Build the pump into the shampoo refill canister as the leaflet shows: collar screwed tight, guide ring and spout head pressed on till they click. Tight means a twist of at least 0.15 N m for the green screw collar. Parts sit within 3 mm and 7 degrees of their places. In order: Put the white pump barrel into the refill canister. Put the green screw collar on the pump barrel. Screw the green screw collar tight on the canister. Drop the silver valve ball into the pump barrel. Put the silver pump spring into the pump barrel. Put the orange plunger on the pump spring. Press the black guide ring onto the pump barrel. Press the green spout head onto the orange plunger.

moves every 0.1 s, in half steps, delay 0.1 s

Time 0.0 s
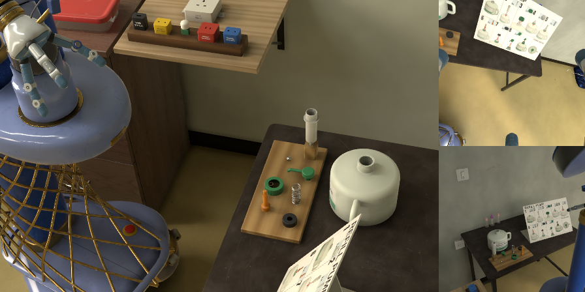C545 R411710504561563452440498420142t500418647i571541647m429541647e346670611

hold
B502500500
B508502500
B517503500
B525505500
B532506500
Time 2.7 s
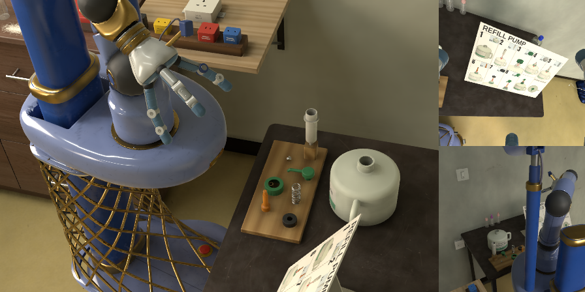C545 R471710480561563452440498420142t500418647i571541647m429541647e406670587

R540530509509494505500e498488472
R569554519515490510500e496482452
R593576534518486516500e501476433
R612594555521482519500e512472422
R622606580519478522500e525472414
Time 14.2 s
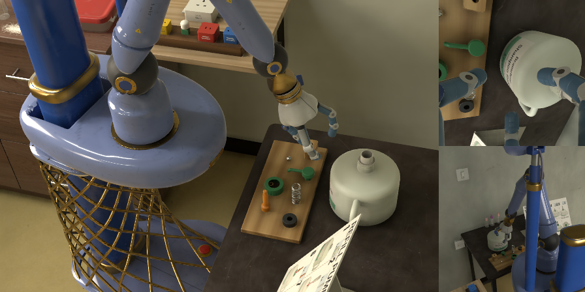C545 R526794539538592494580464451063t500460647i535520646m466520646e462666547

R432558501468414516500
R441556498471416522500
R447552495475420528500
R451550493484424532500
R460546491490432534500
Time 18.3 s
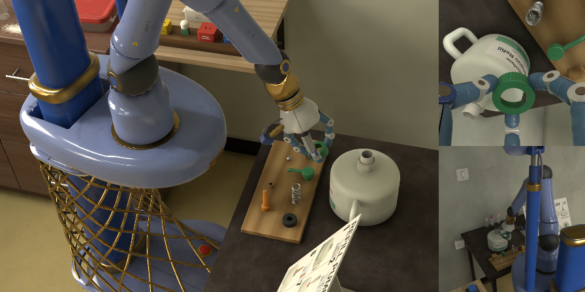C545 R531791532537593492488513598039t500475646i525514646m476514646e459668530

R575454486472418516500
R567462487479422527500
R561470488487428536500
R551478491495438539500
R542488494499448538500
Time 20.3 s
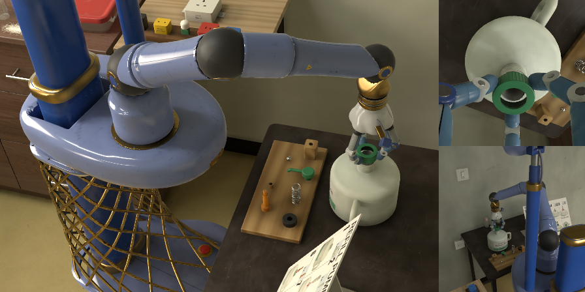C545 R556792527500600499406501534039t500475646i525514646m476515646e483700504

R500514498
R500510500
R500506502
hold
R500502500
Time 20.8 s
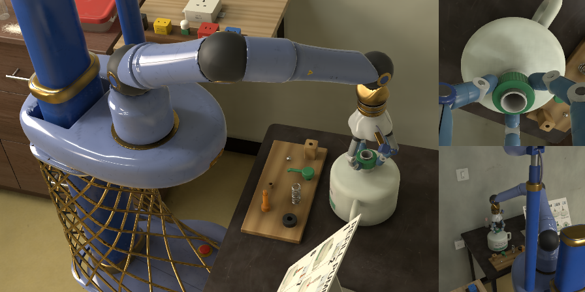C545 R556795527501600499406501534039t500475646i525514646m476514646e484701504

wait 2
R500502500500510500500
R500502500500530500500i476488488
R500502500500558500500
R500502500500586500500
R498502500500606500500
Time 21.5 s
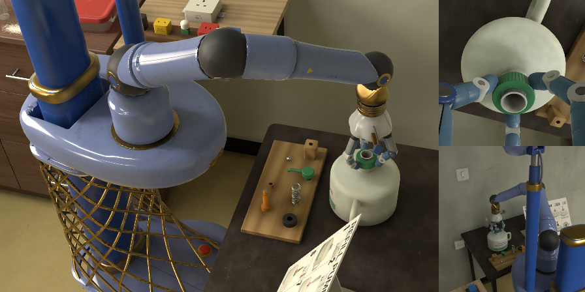C545 R556795526501600500420501560039t500475646i525514646m476515646e484698507

R498502498500614498500
R498502498500614498500
R498502500500612500500
R498502500500612500500
R498502500500612498500
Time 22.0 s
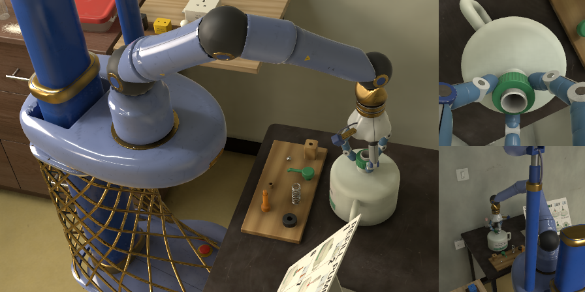C545 R555795526500600499510501600039t500475646i525514646m476515646e485692515

R498502500500612498500
R500502500502612500500i475489488
R500502500502612500500
R500502502500612498500
R500502502500612498500
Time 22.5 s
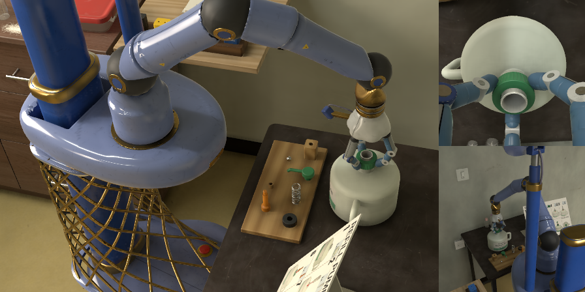C545 R555795526500600500586500552039t500475646i525514646m476515646e486689522

R500502502500614498500
R500502502500614500500
R502502502500612498500
R502502500500610498500
R502502500500612498500
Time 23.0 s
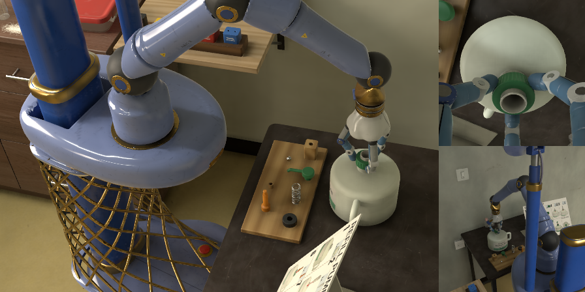C545 R555796527501600499583499444039t500475646i525514646m476514646e488686533

R502502500500612498500
R502502500500612498500
R504502499500612498500
R504502499500612498500
R504504499500610498500
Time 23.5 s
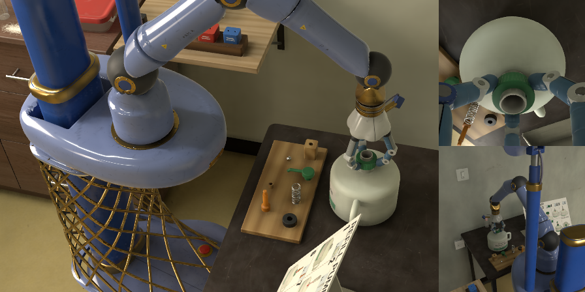C545 R555796527500600499505499400039t500475646i524514646m476514646e490686540

R502504498500610498500
R502502498500612498500
R502502498500612498500
R502504498500612498500
R502504498502612500500
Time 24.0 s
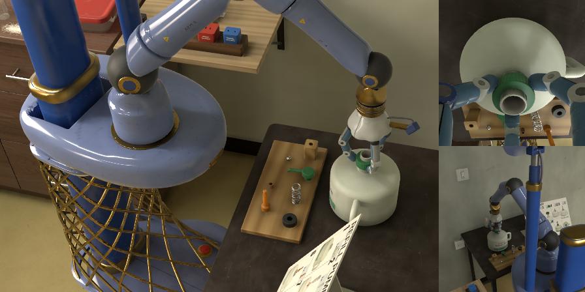C545 R556796527501600499412500453039t500475646i524515646m476515646e493687550

R502502498502612500500
R502504498500612500500
R500504498498602500500
R500504498500584500500
R502502500500554498500
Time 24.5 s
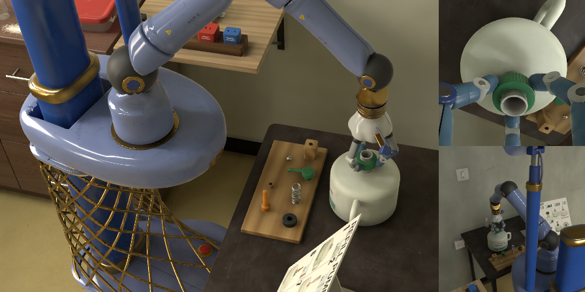C545 R556797527500600500412500547039t500475646i524515646m475515646e497693565

R504500501498522498500
hold
R502502502500500500500
hold
hold
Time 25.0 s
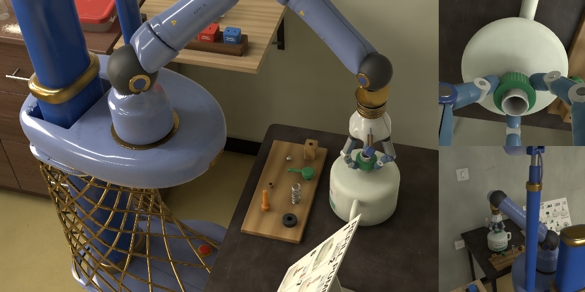C545 R556797526501600500422501562039t500476646i525515646m476516646e499698573

R500500500500500500500
hold
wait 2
R500500500500500500500
hold
hold
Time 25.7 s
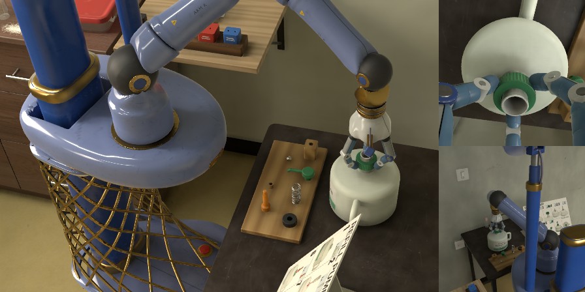C545 R556797526501600500422501563039t500476646i525515646m476516646e499699573

hold
R500500500500500500500
hold
hold
hold
R502500500500496500500t500513495i479490491m520489491
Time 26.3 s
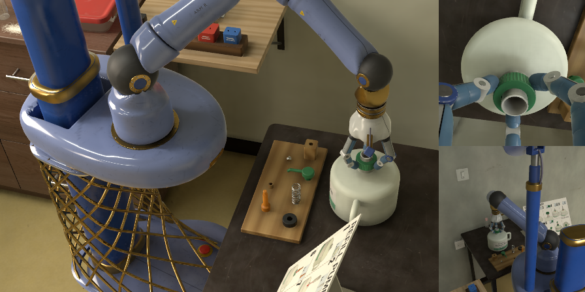C545 R556797526501600500422501563039t500476646i525515646m476516646e499699573

R502502500500492500500t500505498i492496497m508496497
Rt500499500i501500500m500501500
R502502502t500499500i501500500m499501500
Rt500498500i501500500
R500500502500496500500t500498500i501500500m499501500
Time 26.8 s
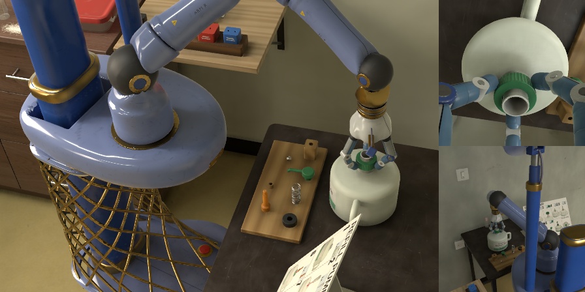C545 R556797526500600500420501560043t500474646i527517646m474517646e499699573

R500498500500478500500t500496500i502501500m497501500
R498496500498454500500i502501500
R498496500498424500500i502501500m499500500
R498496502498400502500t500497500i501500500
R498496500500392502500t500497500i500499500m500499500
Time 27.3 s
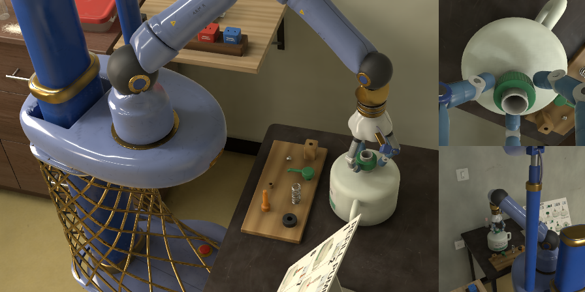C545 R556796527500600499401500512049t500470646i530518646m472518646e497695570

R498496500500390500500t500497500m499500500
R498496500500390500500
R498498500498388500500t500499501
R500500500498388502500
R500500498498390502500
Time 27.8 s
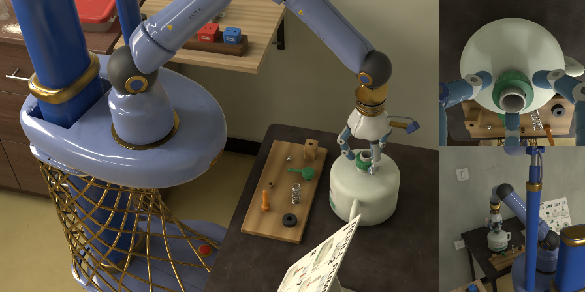C545 R555796527500600499438499422051t500466647i529517646m471517646e495690561

R500500498500390502500e494490473
R500500500500388502500
R500500500500388500500
R500498500500388500500
R498498500500390502500
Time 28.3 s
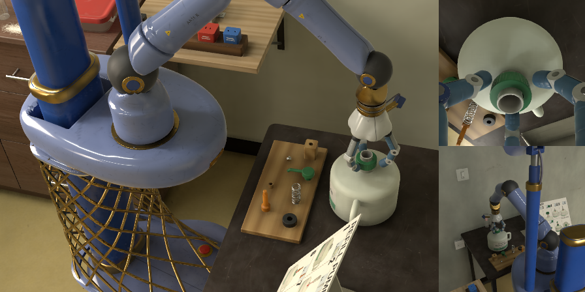C545 R556796527501600499525499403052t500466647i529517646m471517646e493688555

R500500500498390502500
R500500498500390502500
R500500500500390502500
R500500500500388502500
R500500500500390500500
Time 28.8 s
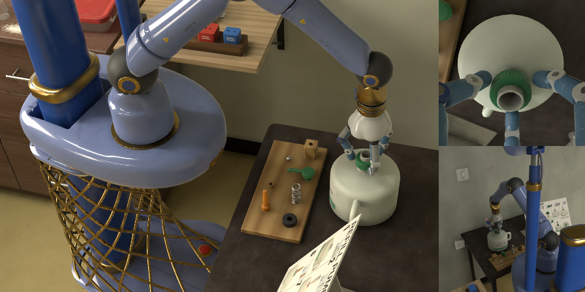C545 R556796527500600499596499471052t500466647i529517646m471517646e491686547

R498500500500390500500
R498500500500390502500
R500500500498390502500
R500500500498390500500e495502476
R500500500500390502500
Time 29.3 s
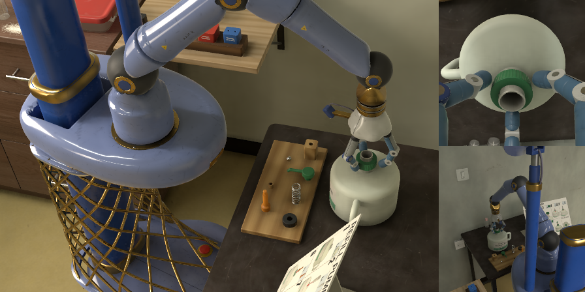C545 R556796527501600499568500573052t500466647i529517646m471517646e489686537

R500500500500388502500
R500500500500390502500
R498500500500390500500
R500500500500388500500
R500500500500388500500
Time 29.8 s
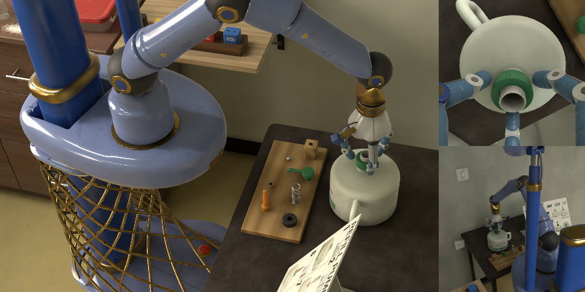C545 R556796527501600500472501596052t500466647i529517646m471517646e488687528

R500500500500390502500
R498500500498392502500
R500500500500410500500
R500500500500430500500
R500500500500460500500
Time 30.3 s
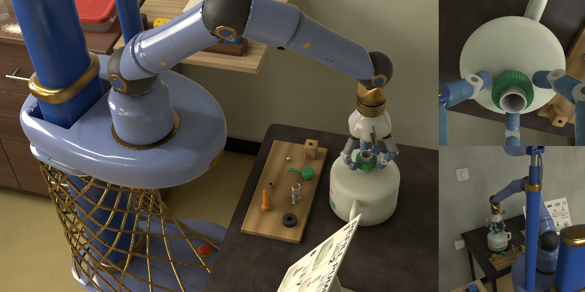C545 R556795527500600500411501545052t500466647i529517646m471517646e487689522

hold
R498500500
hold
Rt500504500i499499501m501499501
Rt500506500i497498501m503498501
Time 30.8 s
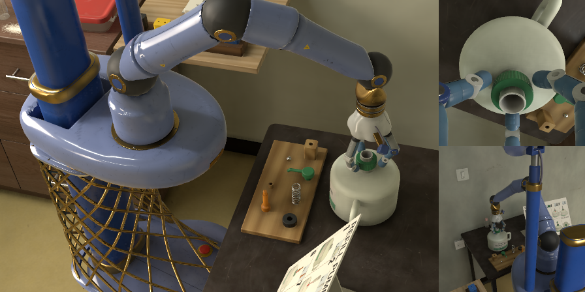C545 R555796527501600499406501534051t500467647i529517646m471517646e486690521

Ri496498500m503497500
Rt500506500i495497500m504497500
Rt500501500i495497500m505497500
Rt500500499i500499500
R500502500t500507498i493496498m506497498
R500506500t500518493i481489491m517490491
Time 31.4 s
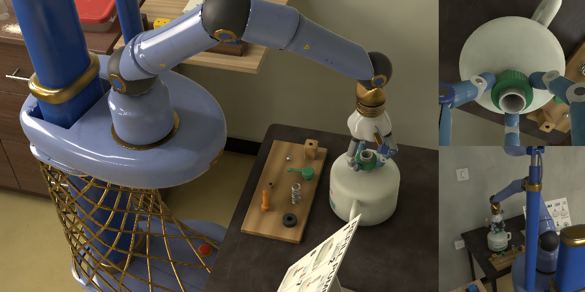C545 R555796527500600499406501534042t500471647i526515647m475514647e486690521

R500506500t500526489i471484484m527484484
R500506500t500527487i469482481m529483482
R500506500t500527487i469481481m529482482
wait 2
R498506500
R498506500500504500500
R500506498500520500500
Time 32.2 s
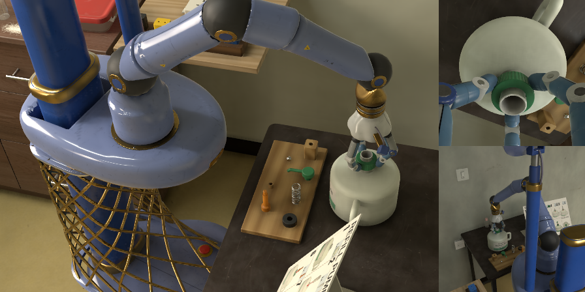C545 R556796527501600499406501534038t500474646i524515646m477514646e487690521

R500506498500542500500
R500506500502572500500
R500506500502594500500
R500506500500604500500
R500506500500606500500
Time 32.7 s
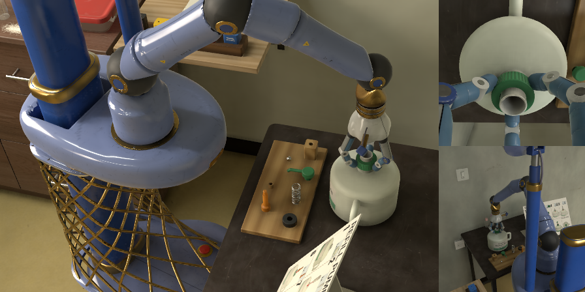C545 R556796527501600499440501580038t500474646i524515646m477514646e487689524

R500506500502608500500
R500506500502608498500
R500506500500608498500
R500506502500606500500
R500506502502608500500
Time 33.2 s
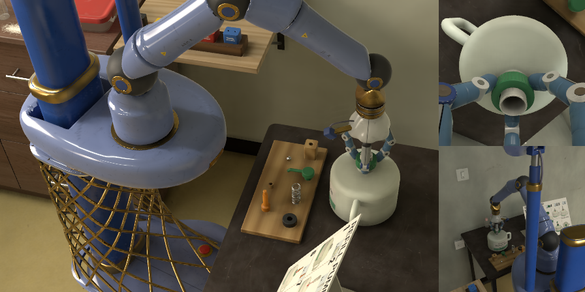C545 R555797527500600499541501591038t500474646i524514646m477514646e489687533

R500506502502608498500
R502506502500608498500
R502506502500606498500
R502506502500608498500
R502506500502608498500
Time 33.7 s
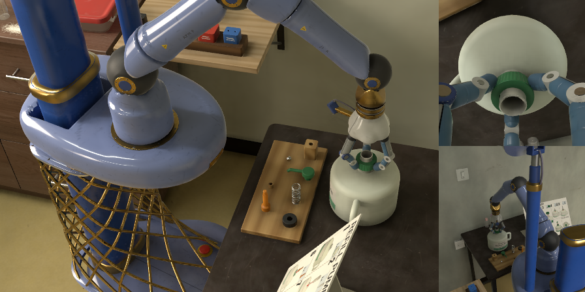C545 R555797527500600499598500517038t500474646i524514646m477513646e491686541

R504506499502608498500i470480481
R504506499500608498500
R504506501500608498500
R504506499500606498500
R504506499500608498500
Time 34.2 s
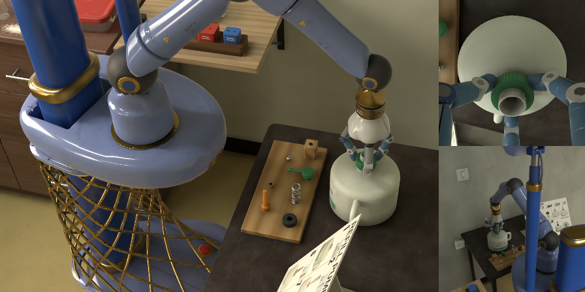C545 R555797527500600500577500436038t500473646i524514646m477513646e492687547

R504506499500608498500
R504506499500608498500
R504506499498608498500
R504506499498606498500
R504506499500608498500
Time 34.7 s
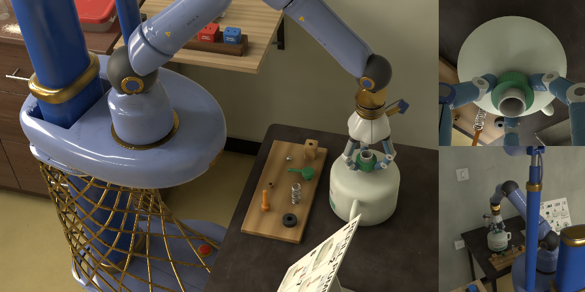C545 R555797527500600500490500401038t500474646i524514646m476513646e494689555

R504506497500606498500
R504506497500606498500i471479481m530483482
R504506497500608498500
R502506498500606500500
R502506498500590500500
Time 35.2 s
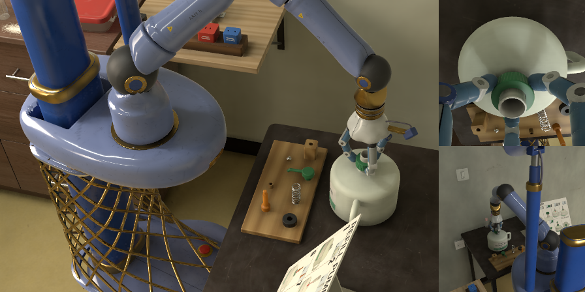C545 R555798527501600500412501452038t500474646i524514646m477514646e496691562

R502506498498574500500
R502508498498554500500
R502508498500538500500
R502506498500532500500
R502506498500532500500
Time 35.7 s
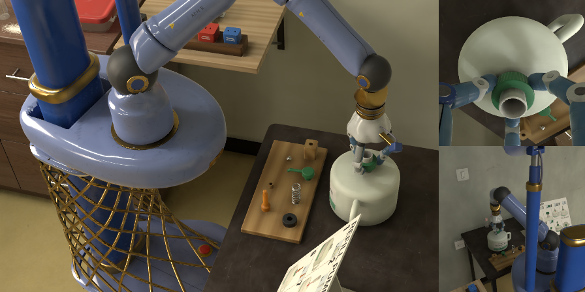C545 R555798527501600500400501504038t500474646i525514646m477514646e497694567

R502508498500532500500m527480483
R502506498500530500500
R502506498500522500500i467484482m525477483
R502506498500516500500i466487482m524475483
R502506498500512500500
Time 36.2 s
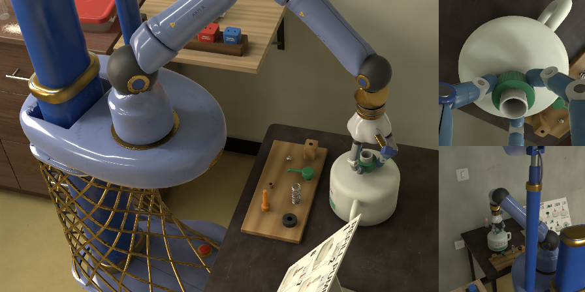C545 R555798527501600500404501528038t500474646i527509645m480518645e498696569

R502508498500512500500i465489482m522473483
R500506498500512500500
R500500500500498500500t501526488i464490482m521471483
hold
Rt501526487i464491481m521470482
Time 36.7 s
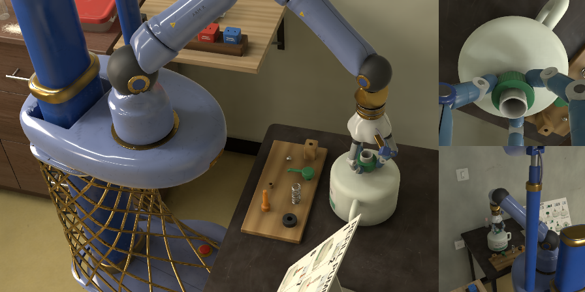C545 R555798527500600500404500529038t500474646i526510645m479518645e498696569

hold
R502502500t501526487i464492482m522470482
hold
Rt501526487i464492482m522469482
R500500500500500500500
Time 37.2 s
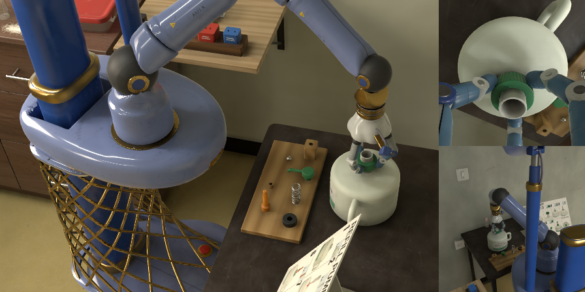C545 R555798527500600500404500529038t500474646i525511645m478517646e498696569

hold
Rt501527487i465492482m523469480
hold
R500500500500500500500
hold
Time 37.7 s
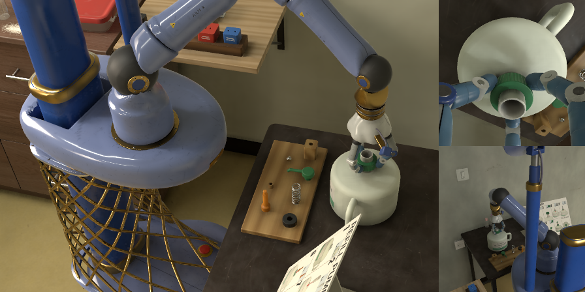C545 R555798527500600500404500528038t500474646i523512645m476515646e498696569

Rt501527487i467492483
hold
Rt501525488i470490484m526472481
Rt500513495i485495494m515488493
R502502502t500499500i501499500m501500500
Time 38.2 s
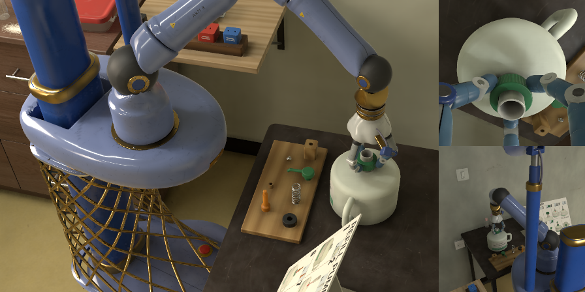C545 R555798527500600500404500527038t500474646i521514645m474514646e498695569

Ri501500500m500501500
Rt500498500i501500500m499500500
Rt500498500i501501500m499500500
Rt500497500i502501500m498500500
R500494500500502500500t500495500i504502500m496502500
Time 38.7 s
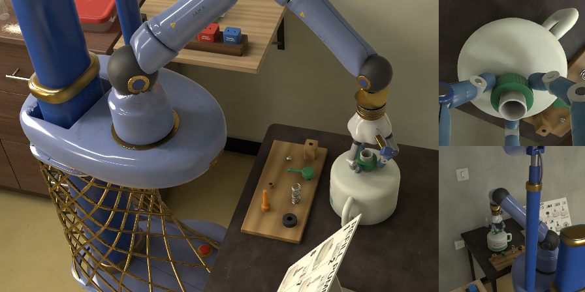C545 R556798527500600500404500528045t500470647i525515646m472516647e498696569

R500482500500504500500i505503500m497502500
R500466500500504500500i503502500m499501500
R500452500m501500500
R487456508497496492500
R469472522495486480500
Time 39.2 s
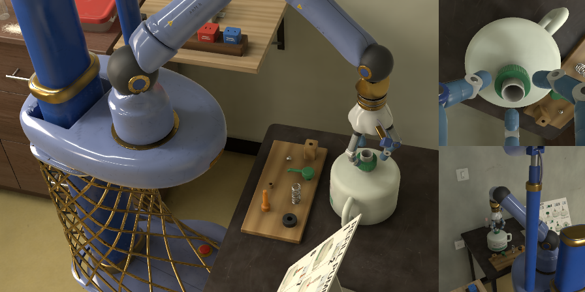C545 R555789528503600499404503529052t500466647i529517646m470517647e493690570

R449490541491474467500
R433506554486460459500
R422518561485452464500
R418526564484450474500
R421530559483452482500
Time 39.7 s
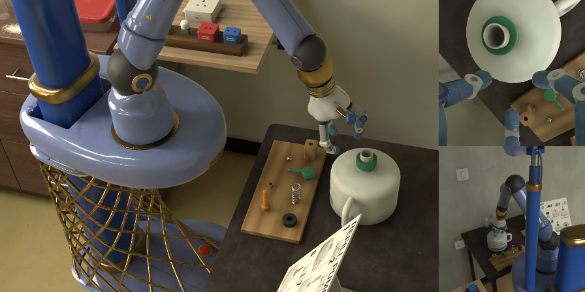C545 R538791542534594496406534492052t500466647i529517646m470517647e469670566

R436530547487458492500
R450528533490464501500
R458530532491468505500
R460528534493468505500
R459538538491460509500
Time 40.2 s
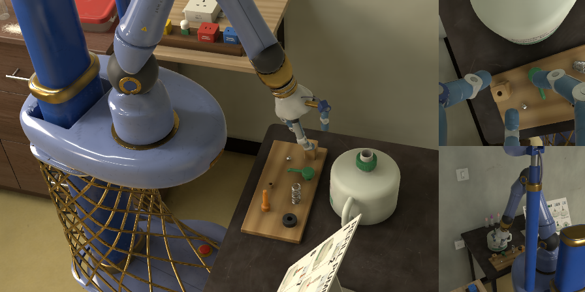C545 R524799552537593498415533458052t500466647i529517646m470517647e465667549

R454554545489446522500
R461558540490446530500
R479546525492458529500
R489536512494468527500e537534592
R493532507494474527500
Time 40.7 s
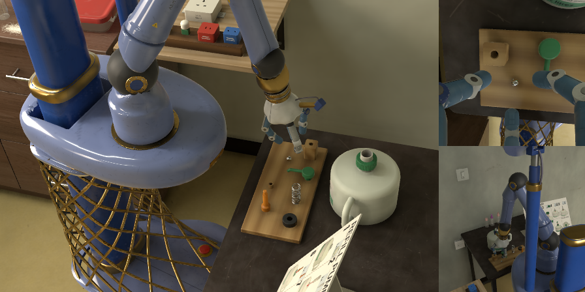C545 R516811560515599501435511425052t500466647i529517646m470517647e476674566

R494528503496478527500
R498522502497484523500
R500510500500492512500
R502502500
R500500500
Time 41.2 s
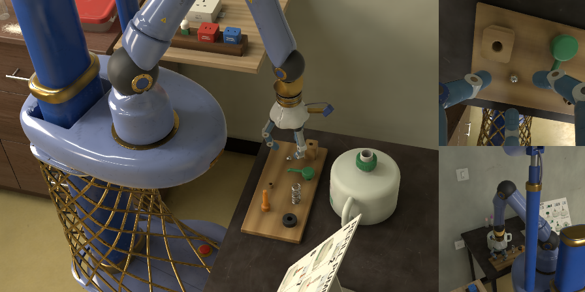C545 R514816560500600500444500417052t500466647i529517646m470517647e481680575

hold
R500504500t500505500i497498501m504498500
R497514496500500498500t500510500i492495501m509495500
R495522495t500512500i490494500m510494500
R495524497t500506500i495497500m505497500
